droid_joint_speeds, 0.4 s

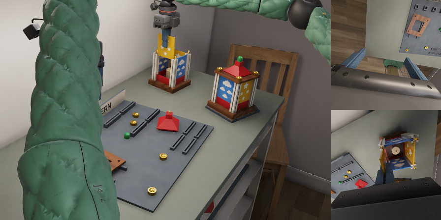R joints 115 41 -116 65 -68 93 26, 950 -429 193, -6 1 -100, -11 -99 0, 3. L joints 118 59 -90 105 111 -109 49, 687 362 340, 0 0 -100, 0 -100 0, 110. Torso joints 530. Base. Camera 216 852 709, 42 -77 -48, -85 -52 8

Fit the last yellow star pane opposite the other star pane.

[0.01, 0.06, 0.00, 0.13, -0.07, -0.13, 0.06, 1.00, 0.00, 0.00, 0.00, 0.00, 0.00, 0.00, 0.00, 0.00, 0.000, 0.000, 0.000, 0.000]
